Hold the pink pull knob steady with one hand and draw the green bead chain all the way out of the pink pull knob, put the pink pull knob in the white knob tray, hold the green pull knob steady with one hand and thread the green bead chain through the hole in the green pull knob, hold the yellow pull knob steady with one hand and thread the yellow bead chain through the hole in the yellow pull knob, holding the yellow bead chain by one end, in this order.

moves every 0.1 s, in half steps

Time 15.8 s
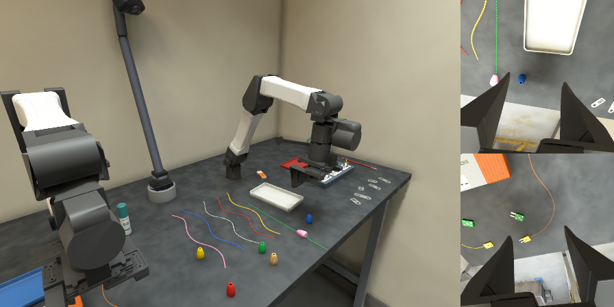C521 R440592324500600501576499564075 L552594419499600499576501565075

R500500500500500500481 L500500500500500500487
R508504499500492498500 L501504484492502499500
R519510495499480496471 L505508455477506498487
R542514499497458494500 L505516408456514493500
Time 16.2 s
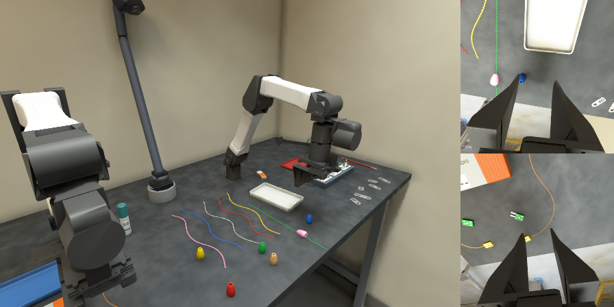C521 R441592324500600501575499566037 L552594417499600497576502565049

R571518511496430490481 L506526355431524489486
R601522524496406488500 L496530318415534486500
R625524534494386487500 L484528296404542485500
R637524542493378485500 L479524309411542486500
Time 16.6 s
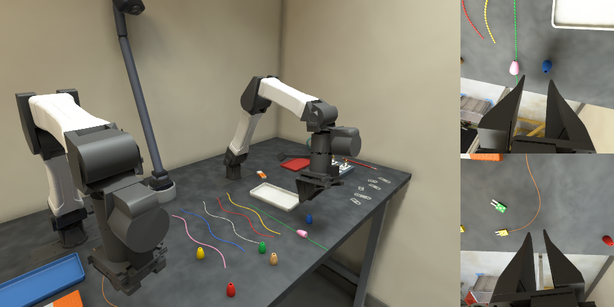C521 R451594328502600501549498587018 L551601401500596473583515554035

R640522550491374485500 L476524344425536490500
R639522558491372485500 L480522390446528493500
R641520568491370485500 L483520436467518495500
R643520578491370485500 L488512465479512497500
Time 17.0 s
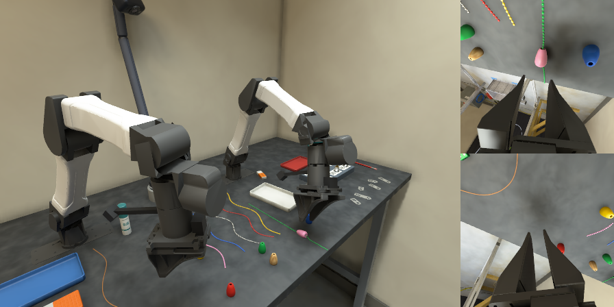C521 R467596337507600500498500600018 L548606387498588453588524540035

R643518590491370485500 L493504481488508498500
R642518600489370486500 L494500489492506499500
R638518613489372486500
R636518625489372486500
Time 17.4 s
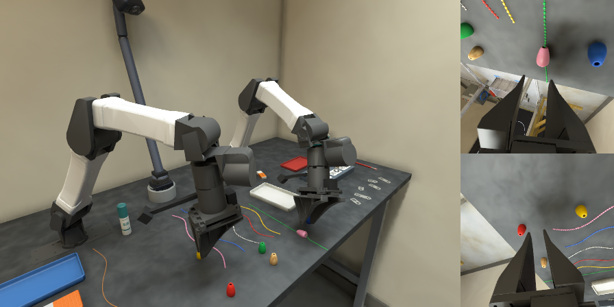C521 R484598351511599502447505584018 L549607385498587450589524539035

R632518636489372484500
R626518647491372483500 L493496497
R619516659491372483500
R611516670491370481500
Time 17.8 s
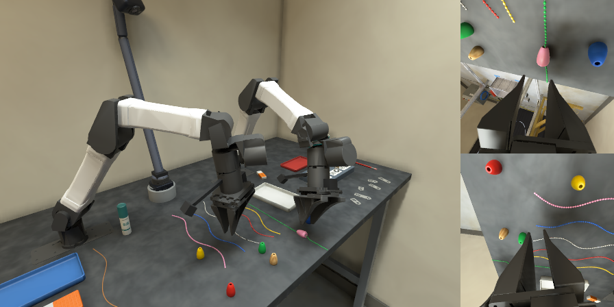C521 R498599370515599505412511546018 L549607385498587450589524538035

R605514681491370481500
R595514693491370481500
R584516703490370479500
R569518712491372481500
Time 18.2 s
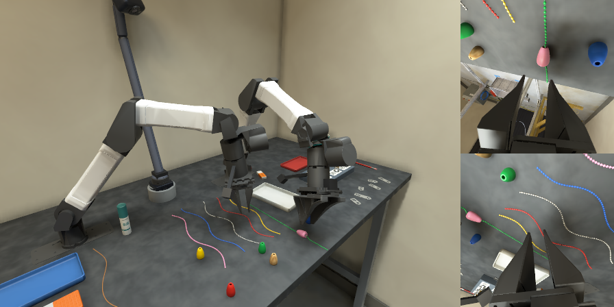C521 R508601395518598510402519494018 L549607385498587450589524538035

R552524718491376483500
R532534706492386491500
R516546682492402499500
R505552639493426505500
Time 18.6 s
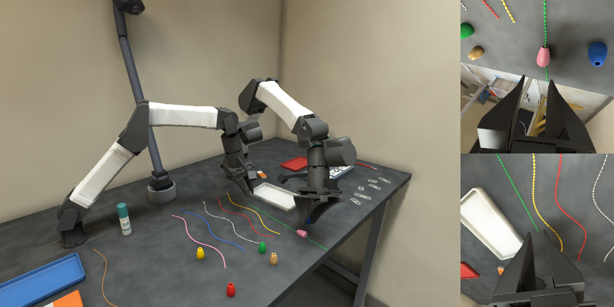C521 R512603422517597515417522449018 L549607385498587450589524538035

R497550592493450509500
R492542550
hold
hold
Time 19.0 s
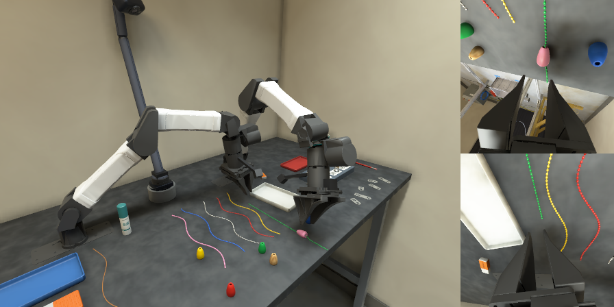C521 R512608430512598515425519436018 L549607385498587450589524538035

R496512503
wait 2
R498514500501498504500 L495498495496502499500
R498520500501498506500 L495500493494500499500
R498530498502498510500 L495516495495498497500
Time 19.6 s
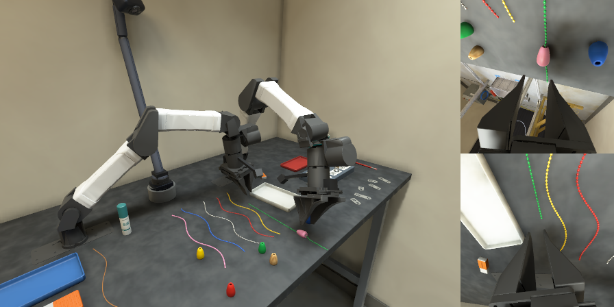C521 R512608430512598515426519435018 L549607385498586450589524538035

R502546498500498512500 L494540499497498496500
R503560495500500514500 L490558502500496498500
R505568493498500514500 L490568504502496500500
R504568489498500514500 L492562503504498499500
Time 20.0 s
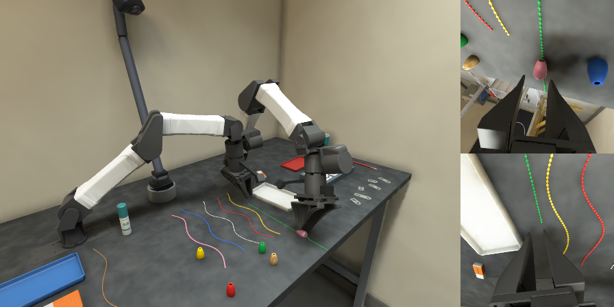C521 R512613431508599515425516435018 L547613386498587450589524539035

R502558488 L496552503504498499500
R502546488500500510500 L498546502
R502534489 L496542503
R501528492499500506500 L495538505
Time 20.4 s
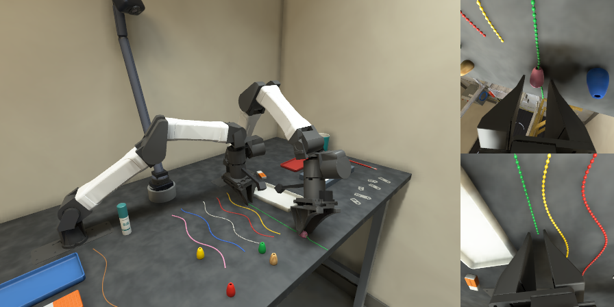C521 R513618430505599514425513435018 L547616386498587450589524539035

R501530492499500506500 L495534505504498501491
R499534492
R499538492499500508500
hold
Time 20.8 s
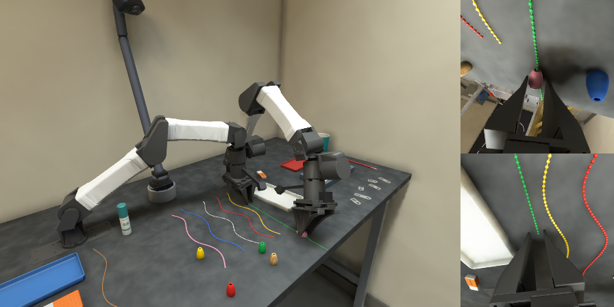C521 R513618430505599514425513435018 L547617386499587450589524539026

R499538492499500508488 L495528505507498503491
hold
hold
R503536495501500504497
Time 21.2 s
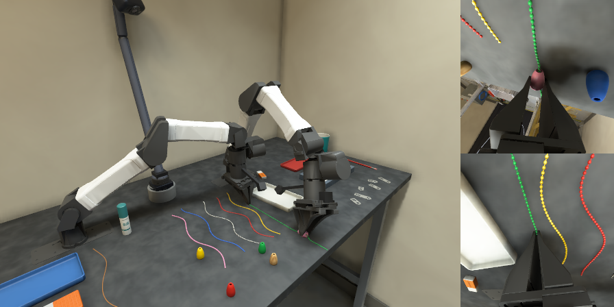C521 R512618429503599513424511436000 L547617386499587450589524539019

hold
R504536497501500504506
hold
hold
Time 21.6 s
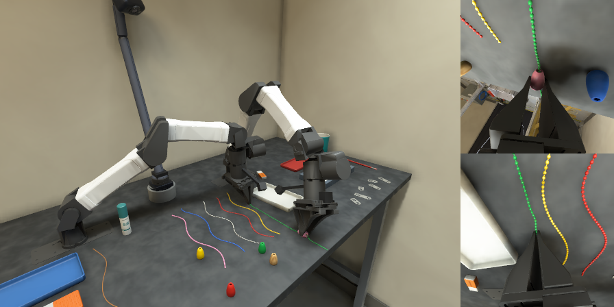C521 R512618430504599514425512435002 L547617386499587450589524539019

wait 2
R498522498500500502500
R495504505503500495500
R477474510506504487500
R456444513509512478500
R429416512515526469500
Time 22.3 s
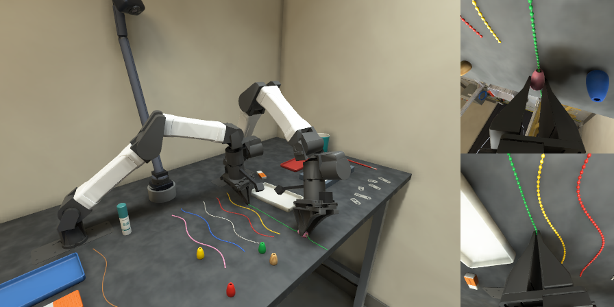C521 R509618429507599515424515437002 L547617386499587450589524539019

R409390511522540462500
R402374518532552450500
R403370516541562444500
R409376501548570445500
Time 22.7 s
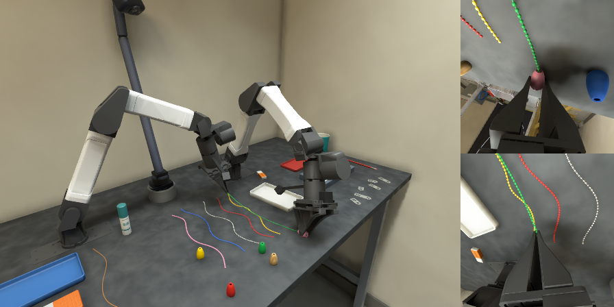C521 R491604429523595522418531452002 L547617386499587450589524539019

R423382476553578451500
R462378439557590454500
R506362404563602453500
R548338376570610448500
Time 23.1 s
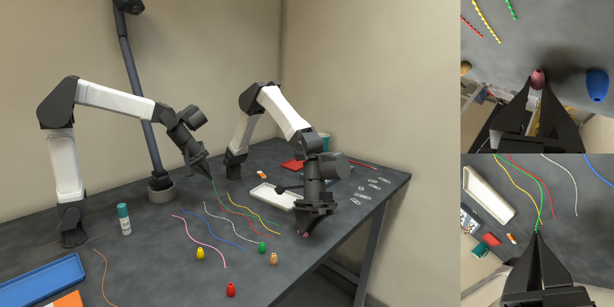C521 R483590423547583530415552489002 L547617386499587450589524539019

R579322351576616443500
R587314342577614441500
R582312349579606438500
R575310364581594436500
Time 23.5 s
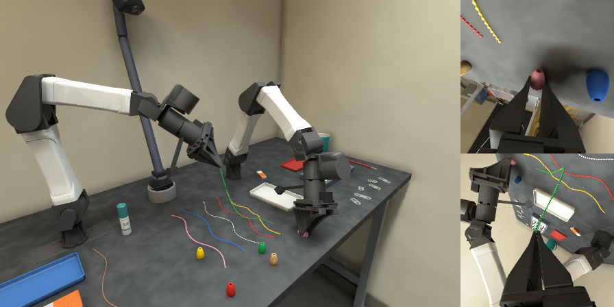C521 R492570402576562520437564544002 L547617386499587450589524539019

R571300379584584431500 L493526507507500503500
R561290403585572425500 L491528508
R546288425586560421500 L491524510
R529298453588546421500 L491500510
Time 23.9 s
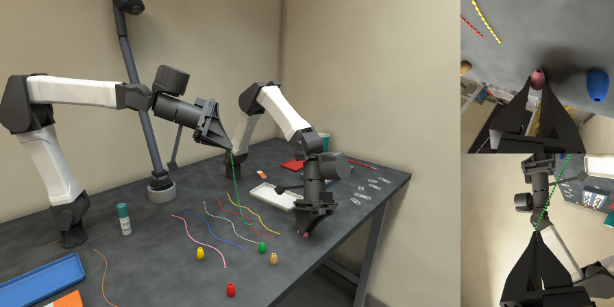C521 R500550388593536508473555579002 L547617386499587450589524539019

R514310473589536423500 L493472509
R504316485589526423500 L495432509504498501500
R495320493589520423500 L498396512502494500500
R491322495583512425500 L506388525497486496500
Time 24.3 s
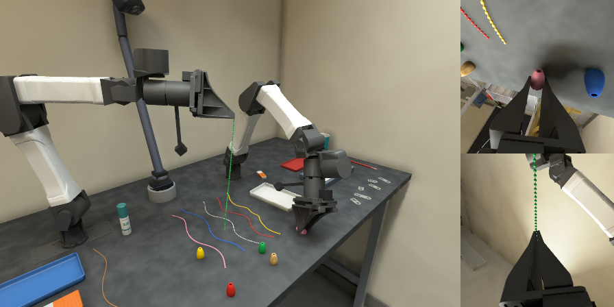C521 R501529386600505503496529596002 L547614387498588453588524540019

R489330496576508431500 L511394553495472495500
R497360494560504445500 L509412602497456494500
R505394493544502460500 L502438650499440496500
R509426490528502475500 L493472690504428499500
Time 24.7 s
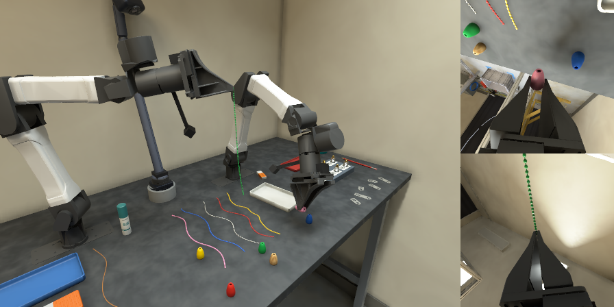C521 R501516386599484500501505600002 L548600398507586449582524552019

R511448490518502485500 L483494702502422500500
L471510691498422498500
R511480492 L466524674493424495500
L464542648493432495500
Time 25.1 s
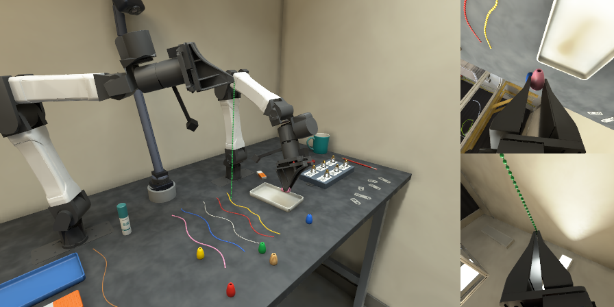C521 R502512386598481499501500600002 L542601425522587455562523575019

L465554621493442495500
L476552585495458497500
L486540553498472498500
L498524527
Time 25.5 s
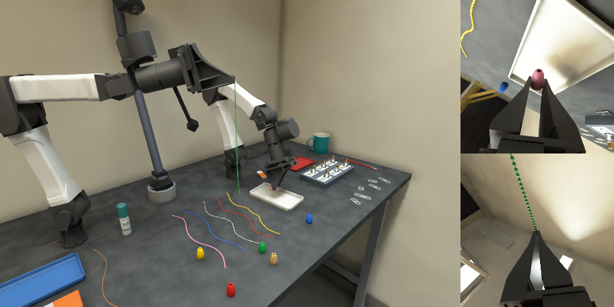C521 R502512386598481499501500600002 L537608439529587460547524585019

hold
hold
hold
hold
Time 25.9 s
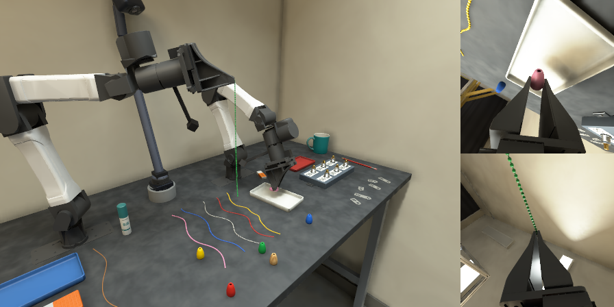C521 R502512386598481499501500600002 L537609439530586459546524586019

hold
L505502503
hold
L504508501
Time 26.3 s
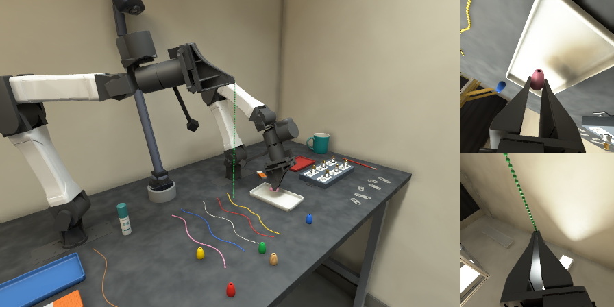C521 R502512386598481499501499600002 L537609439530586459546524586019

L506518499500496498500
L504534499500498500500
L500550500502498502500
L496558503505498503500
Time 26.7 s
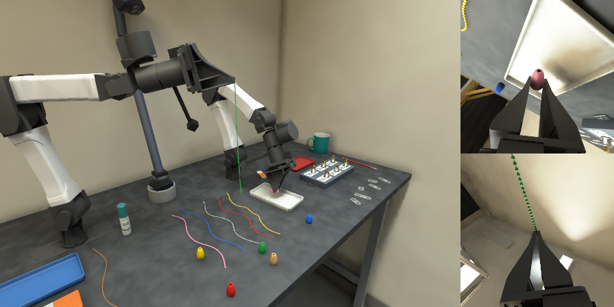C521 R502512386598481499501499600002 L537611438530586459546524586019

L495554505
L497540505502498502500
L500526502502498500500
L500520502502498500503
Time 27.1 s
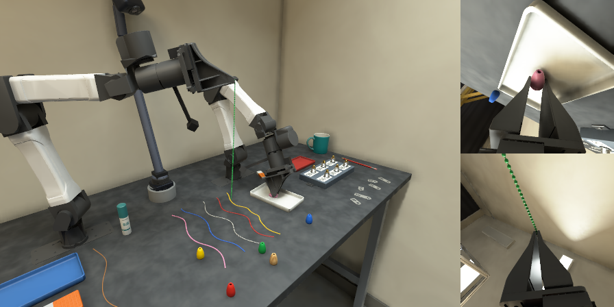C521 R502512386598481499501499600002 L537616439529587460545524586019

L497522505502498502510
L495522509
hold
hold
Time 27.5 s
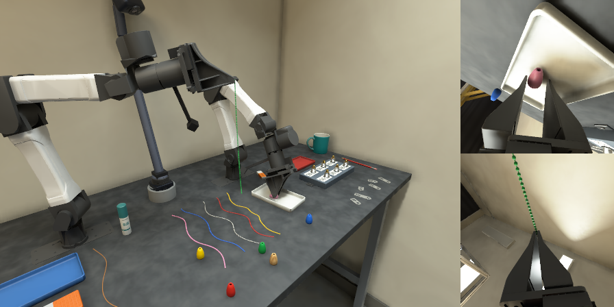C521 R502512386598481499501499600002 L537615438530586459545525585029

hold
hold
hold
hold
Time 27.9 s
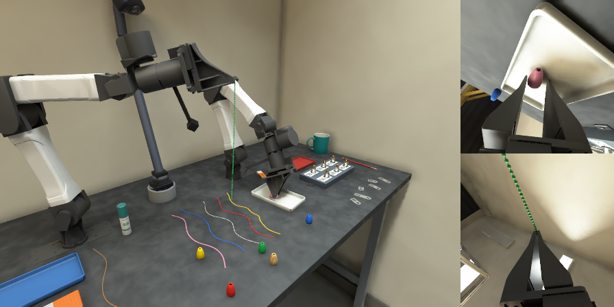C521 R502512386598481499501499600002 L537615438530586459545525585029

hold
hold
hold
hold
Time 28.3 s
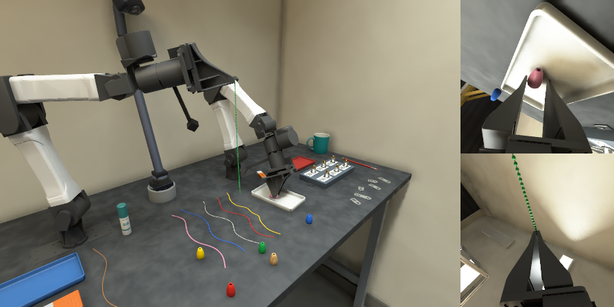C521 R502512386598481499501499600002 L537615438530586459545525585029

hold
hold
hold
hold
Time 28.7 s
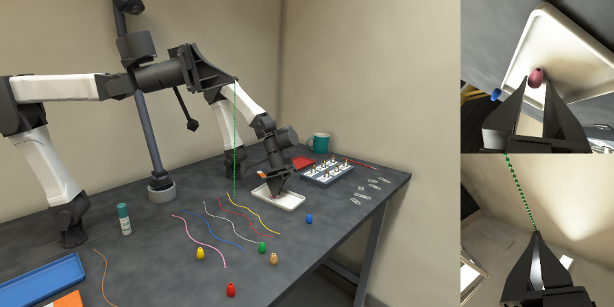C521 R502512386598481499501499600002 L537615438530586459545525585029

hold
hold
hold
hold
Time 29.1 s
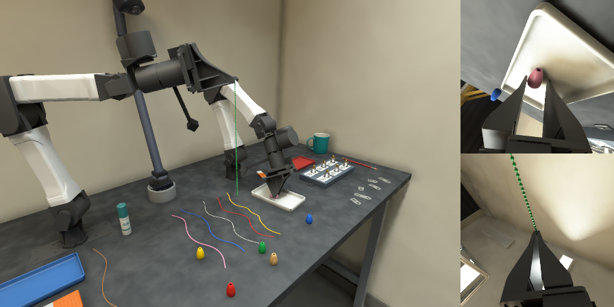C521 R502512386598481499501499600002 L537615438530586459545525585029

hold
hold
hold
hold
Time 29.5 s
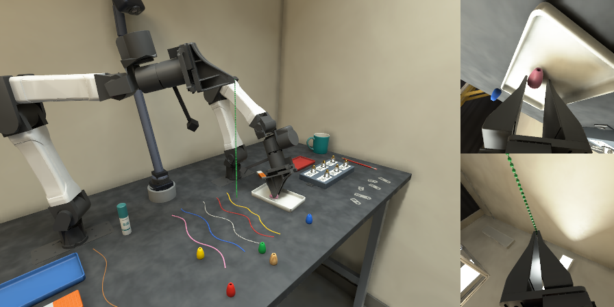C521 R502512386598481499501499600002 L537615438530586459545525585029

hold
hold
hold
hold
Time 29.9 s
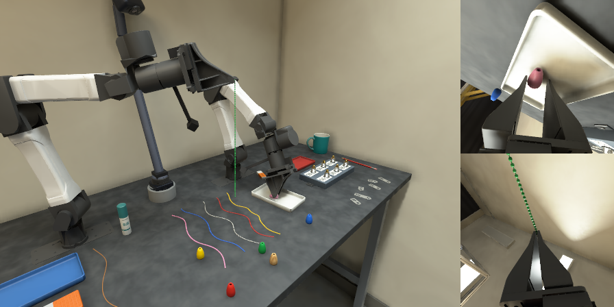C521 R502512386598481499501499600002 L537615438530586459545525585029

hold
hold
hold
hold
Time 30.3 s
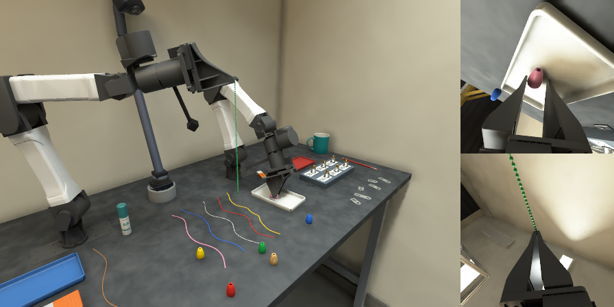C521 R502512386598481499501499600002 L537615438530586459545525585029

hold
hold
hold
hold
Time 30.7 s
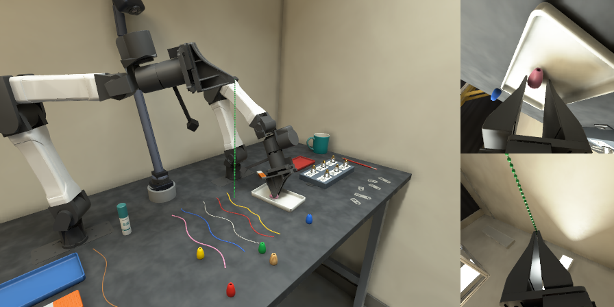C521 R502512386598481499501499600002 L537615438530586459545525585029

hold
hold
hold
L488520516
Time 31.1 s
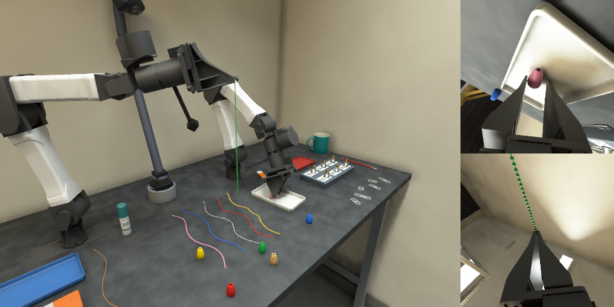C521 R502512386598481499501499600002 L537615438530586459545525585029

L485496519509500507500
L483464521511498508500
L487416518507496505500
L500368514502490502500
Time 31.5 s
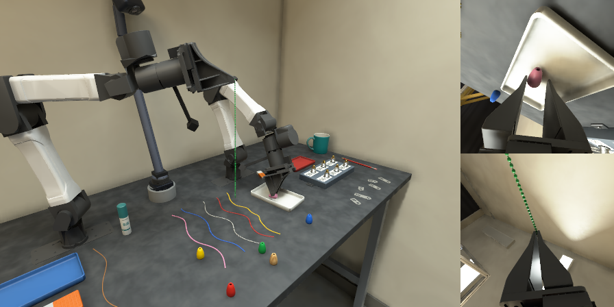C521 R502512386598481499501499600002 L536613439528588461545524586029

L532354509487470496500
L556370509478448500500
L560410504477430518500
L546448486479422542500
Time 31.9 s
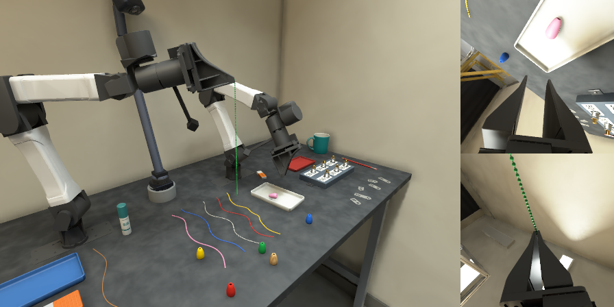C521 R502512386598481499501499600002 L544595439539583459530531590029

L522466438483430558500
L501468384487442567500
L479470347489454569500
L456470323493460568500
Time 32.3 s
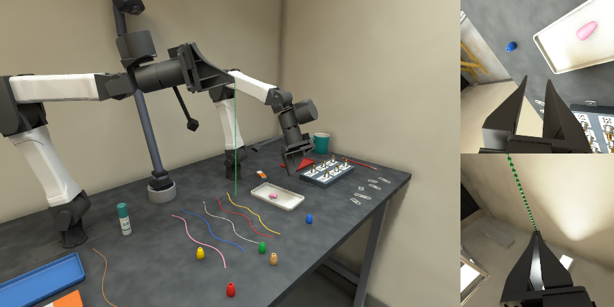C521 R502512386598481499501499600002 L547591427527589462501539592029

L439478315499462567500
L425488318506460564504
L411502318512458563500
L398518322520458560500
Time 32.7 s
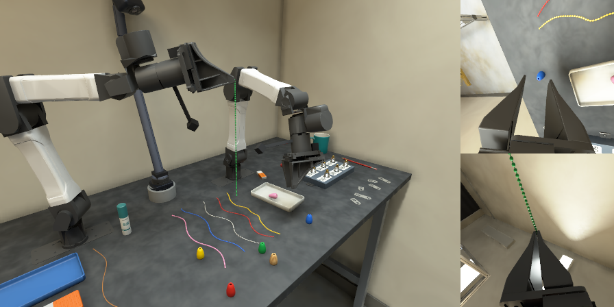C521 R502512386598481499501499600002 L540589401510593464482537591033

L381536331526458557500
L371552345533460551503
L375578371539464540500
L390596399542470532500
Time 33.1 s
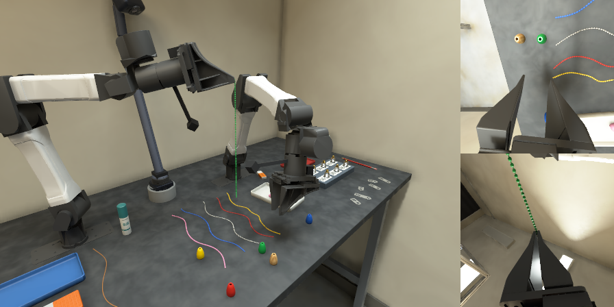C521 R502512386598481499501499600002 L524595378495597474466522591036

L420596434538478520500
L451584461532484511500
L475558484
hold
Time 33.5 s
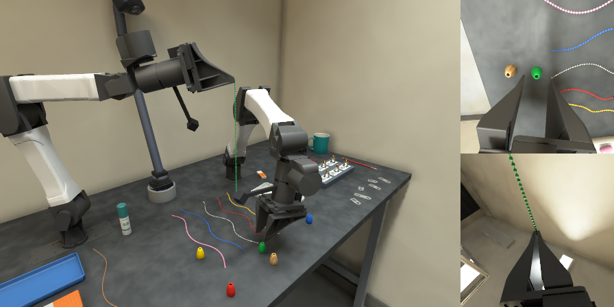C521 R502512386598481499501499600002 L515607372488599488460507591036

hold
L505504495504496497500
hold
hold
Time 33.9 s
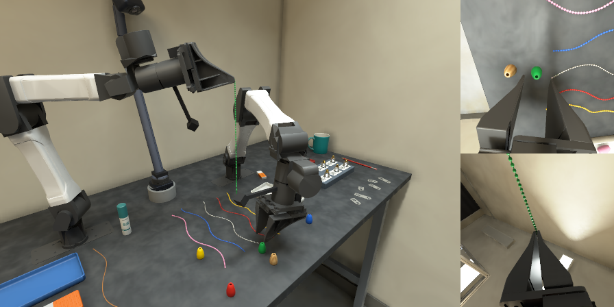C521 R502512386598481499501499600002 L515607372489599488459506591036

hold
hold
L504508497502498500500
L503514491498498500500
L502522486494498501500
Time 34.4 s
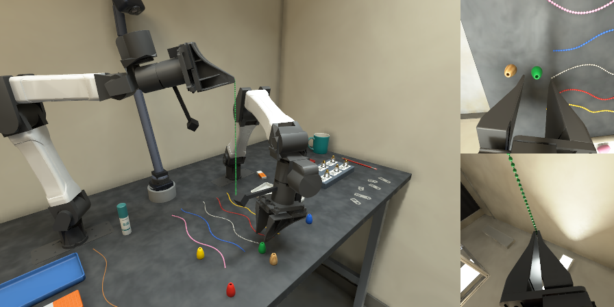C521 R502512386598481499501499600002 L515607372489599488458506591036

L501536484490500502500
L500550486486500502500
L497562494488500504500
L494562499
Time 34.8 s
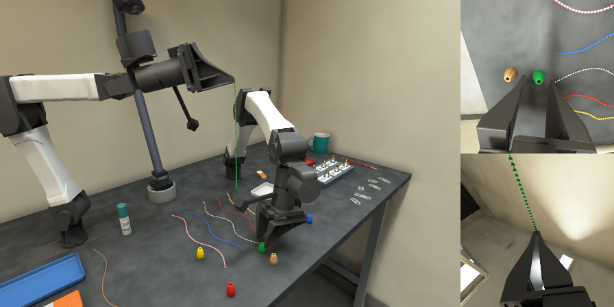C521 R502512386598481499501499600002 L515612371489598486458508591036

L496552499493500505500
L498544498495500505500
L497534496
L498530498499500504490
